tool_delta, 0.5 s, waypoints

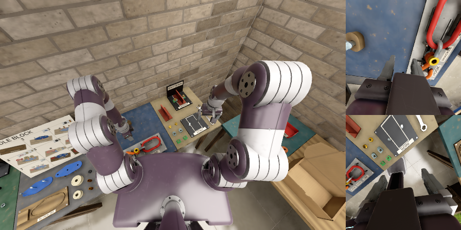R 202 596 348, 0 100 0, 100 0 2, 94. L -306 783 312, -1 100 -1, 49 0 -87, 45. Base. Camera 882, 0 85 53, 100 0 0

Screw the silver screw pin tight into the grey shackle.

R500500500500500500500 L505333499499501499496 B500500500
